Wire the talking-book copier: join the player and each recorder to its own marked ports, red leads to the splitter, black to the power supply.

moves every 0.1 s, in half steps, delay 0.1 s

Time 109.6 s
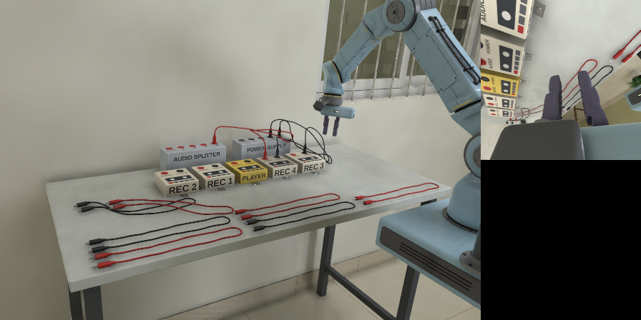C520 R577590574492599485589501455021e604492521

R569520433465534522500
R569522433466534525500
R569522433468534526500
R568524435469534527500
R567524436472534530500
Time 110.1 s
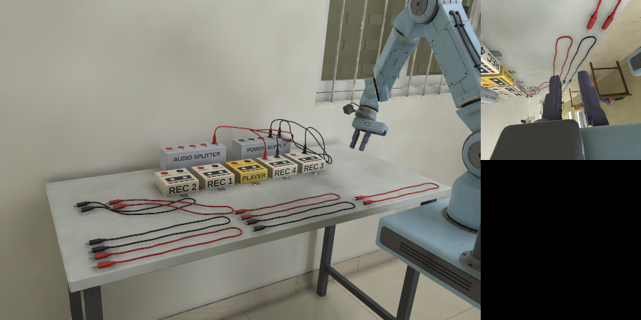C520 R597597554459583463568501427021e626487527

R561520442475532529500
R552516451479528525500
R541514463485522519500
R531510473490514515500
R516506484493508508500
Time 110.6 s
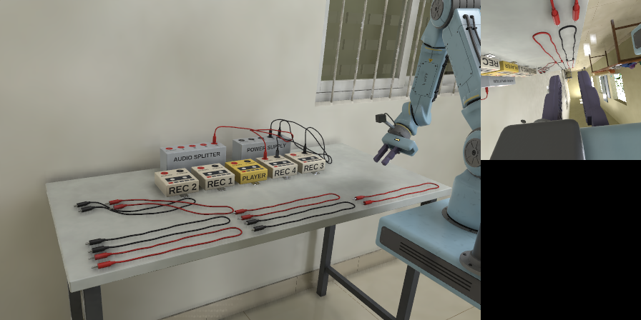C520 R609601542435566463550500413021e639490534

R506502494
hold
hold
hold
R494514494
R488532484
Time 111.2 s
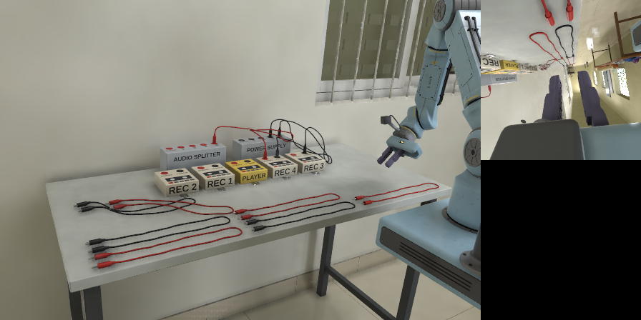C520 R610602541433564463548500412021e642492536

R477556471
R470574463
R470582463
R473580469
R479562480
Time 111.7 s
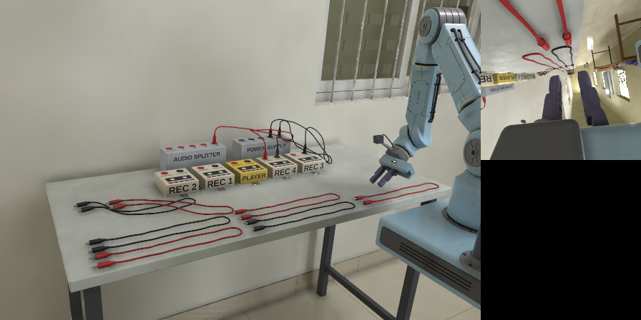C520 R603620533433564463548500412021e637507550

R488544489
R494526494
R498514499
hold
hold
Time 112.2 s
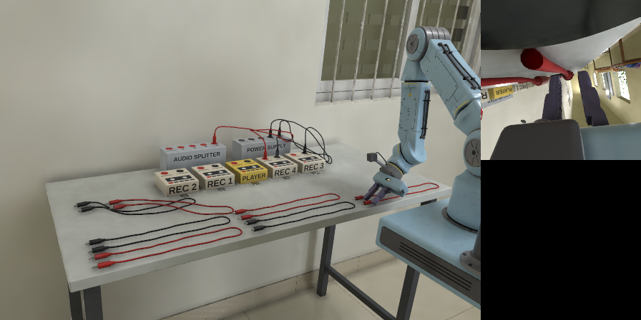C520 R601628531433564463548500412021e635514554

hold
R500502500
hold
R500504500
R500504500
R500500500
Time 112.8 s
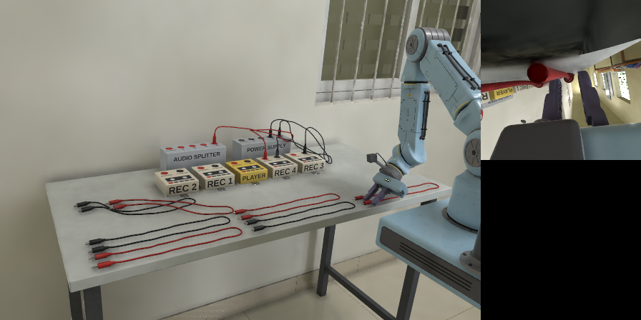C520 R601629531433564463548500412021e635515555

hold
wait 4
R500500500500500500480
hold
hold
hold
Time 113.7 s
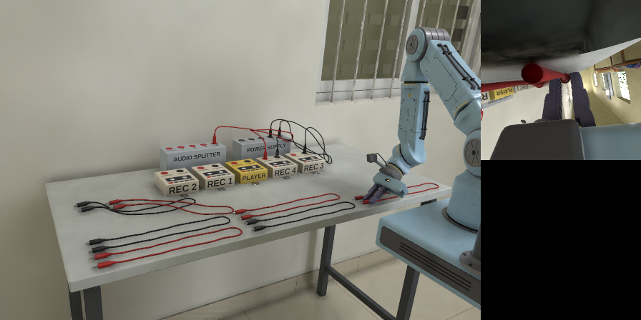C520 R601629531433564463548500412012e635515555

hold
hold
hold
R500494500
R500484500
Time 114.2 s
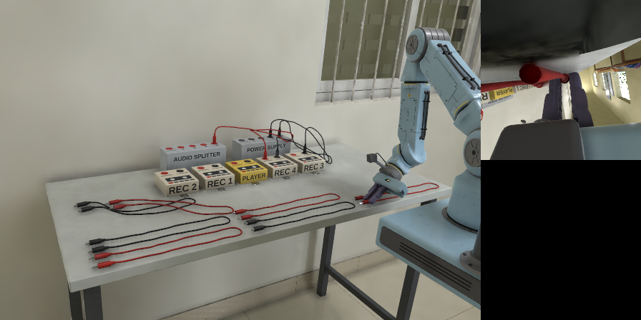C520 R601629531433564463548500412010e635515555

R497468505501496498500
R492454511505492496500
R487442520508488489500
R482432529512482482500
R476430539518474476500
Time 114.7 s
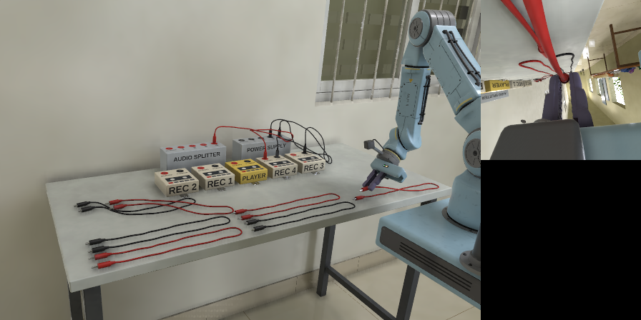C520 R598615535442571461556500417010e629498541

R470432547524468472500
R466438554527466471500
R465442560529466472500
R462446566530466475500
R459448566531466476500
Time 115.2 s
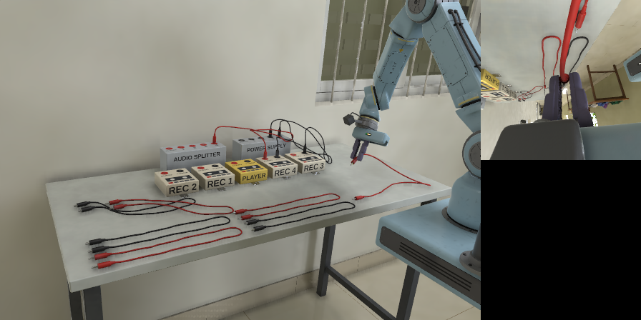C520 R589598550474591468579501439010e616486520

R457454570533466477500
R455462573536466481500
R451476576536466483500
R449484581537464486500
R445494584539464487500
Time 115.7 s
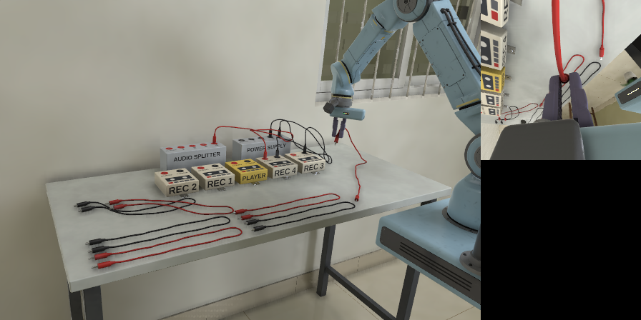C520 R577588570498600496595501468010e605487513

R445500584540466490500
R442502585540466494500
R441504586540464494500
R445508584540466497500
R445514579540466502500
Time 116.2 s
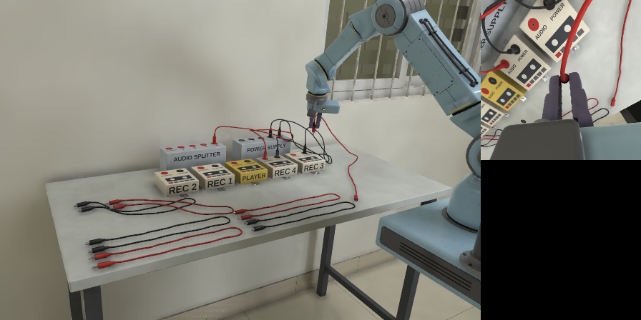C520 R562588593500595533600500499010e593496515

R455528569541466504500
R465544556538466505500
R476562539533472507500
R487572527526478507500
R495568513516484504500
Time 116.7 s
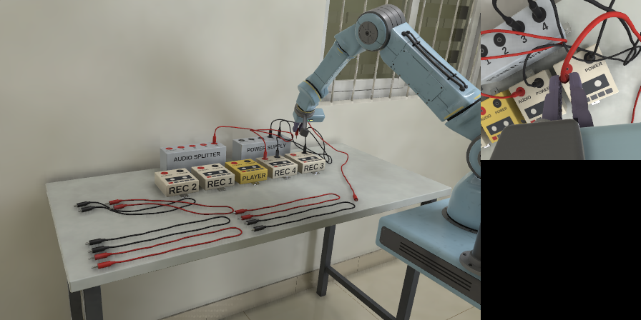C520 R552599607484579559596500527010e586506520

R502558505508492502500
R504540502504498500500
R502522501
R502510501500500500500
R502504501
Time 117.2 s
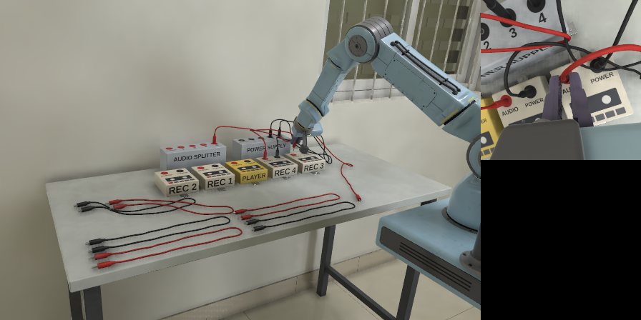C520 R552608608481577561595499530010e583512522

hold
hold
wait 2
R500504500
R500510500501500498500
R500512500
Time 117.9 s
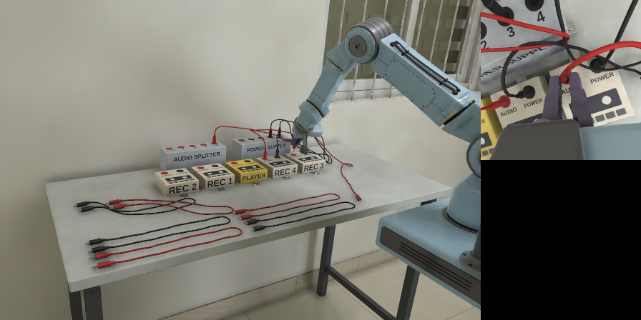C520 R553609608481577561595499530010e583512522

R498510499501500498500
R500510500
R500512500
R500512500
R500512500
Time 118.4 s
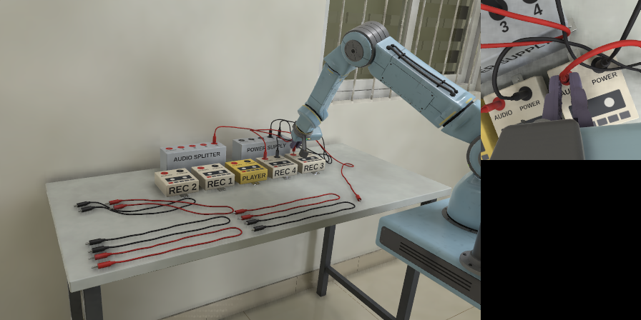C520 R552612608482577562595498530010e580515522

R500512500
R500514500
R500516500
R500516500
R500520500
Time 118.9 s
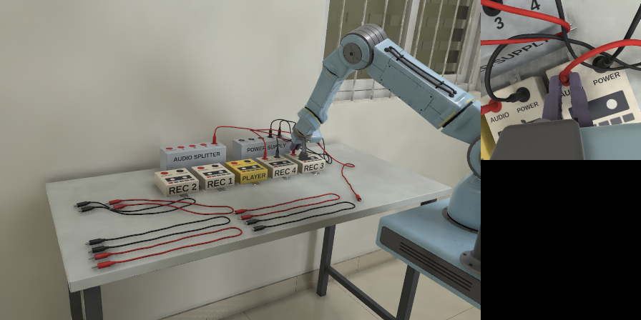C520 R552614608482576562595498530010e580516523

R500522500
R500526500
R500526500
R500526500
R500532500
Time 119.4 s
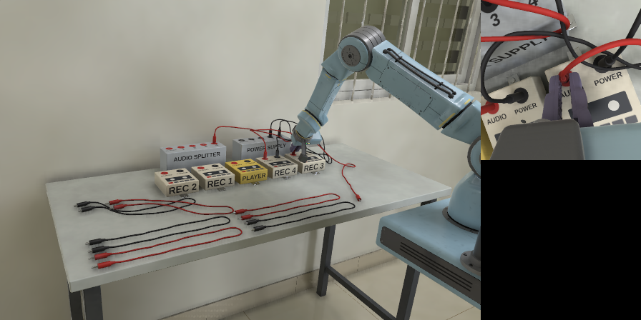C520 R552615608481575563595498530010e579517523

R499502502498500499500
hold
hold
hold
hold
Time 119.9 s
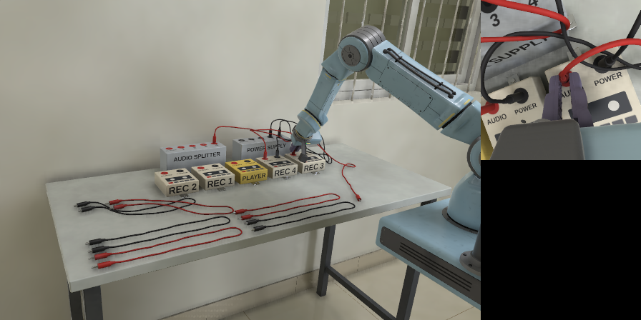C520 R552615608482576563595498530010e579517523

R500502500
R500502500498500499510
hold
hold
hold
R501500498
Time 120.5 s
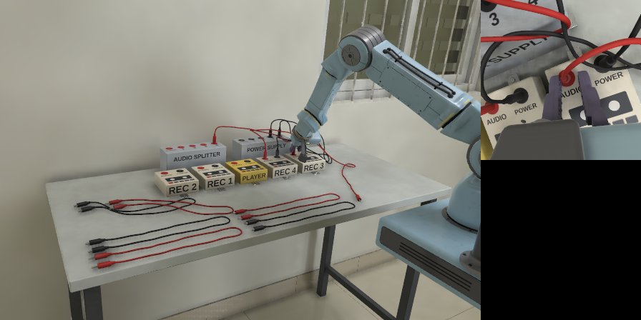C520 R552616608482576562595498530021e579517523

R503496495
R503486490498500499500
R502468483496500498500
R505450475492500498500
R508428468486502497500
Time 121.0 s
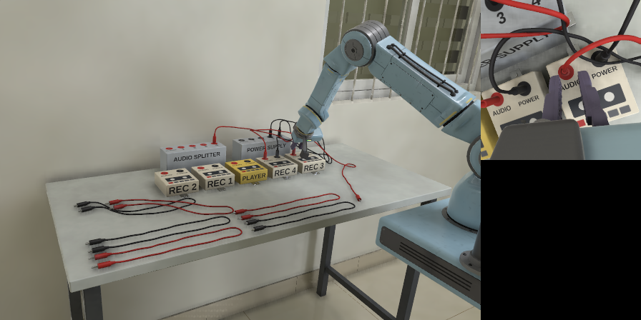C520 R553611605483578560595498530021e580514521

R519416469478506495500
R536418472468508492500
R557436479463508489500
R583460486458508489500
R603480490456508489500
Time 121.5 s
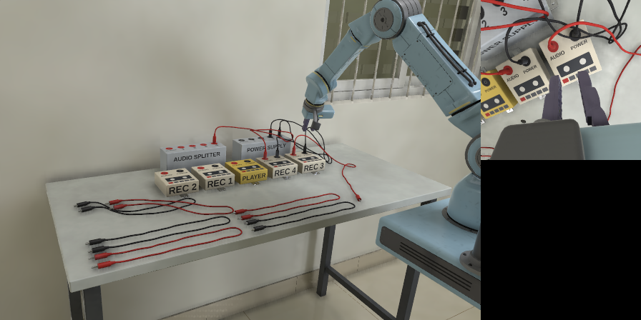C520 R563592598491591539597499525021e596497519

R619496495455510491500
R625504496455510491500
R625506496456508492500
R628506495456508492500
R630506496454510493500
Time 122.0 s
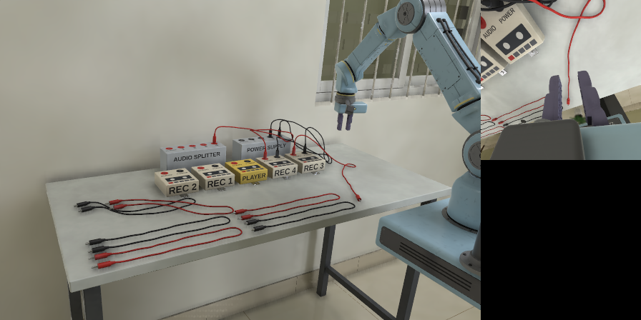C520 R599591595501600496599499516021e619494533

R625506496455510494500
R627504497455510496500
R628502495455510496500
R625502496456508497500
R623502497456508497500
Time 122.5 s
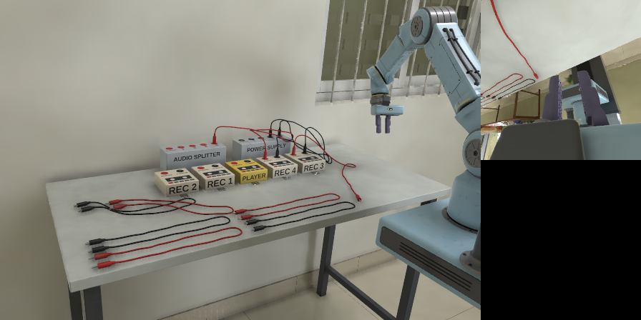C520 R630592594503591459600500508021e632501544

R623500497456508497500
R618500496458508498500
R607500497462508499500
R583500498468508501500
R558500498478504499500
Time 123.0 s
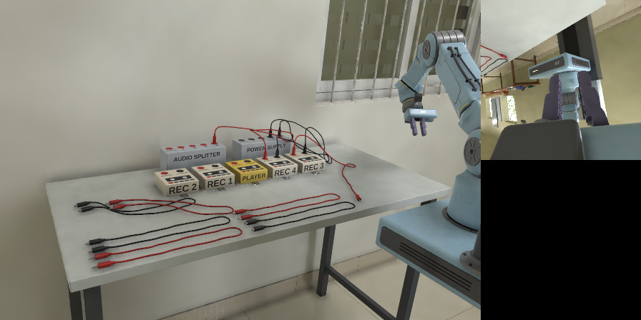C520 R663592593499568427600501499021e651520558

R535500499487502499500
R516500500
hold
hold
hold
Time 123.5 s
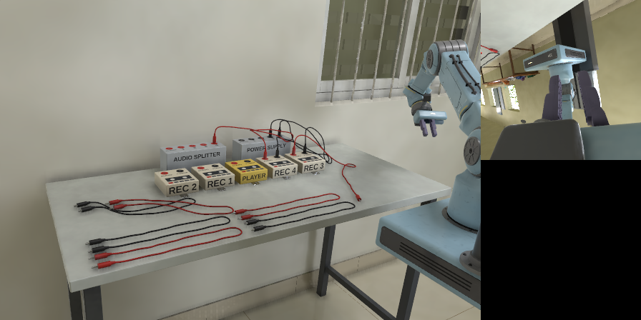C520 R668592592498564423600501498021e654523560

hold
B500501500
B501507500
B501517500
B500528500
B500538500
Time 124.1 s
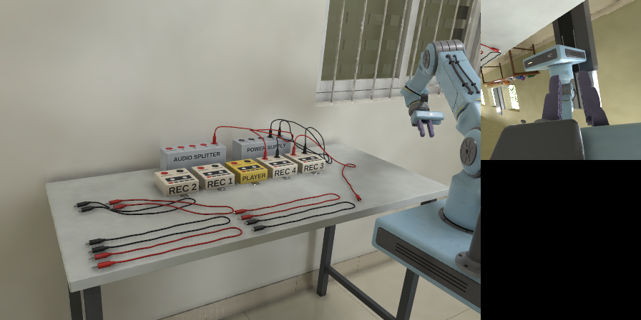C520 R664592590498564423600501498021e651523559

B501546500
B502553500
B501559500
B501564500
B501565500
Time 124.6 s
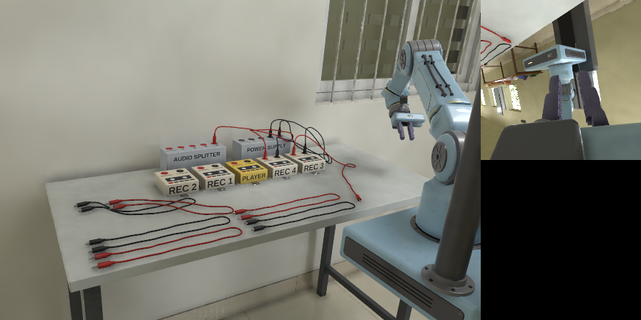C520 R639592577498564423600501498021e629523546

B501564500
B501563499
B501559499
B501555500
B501548500
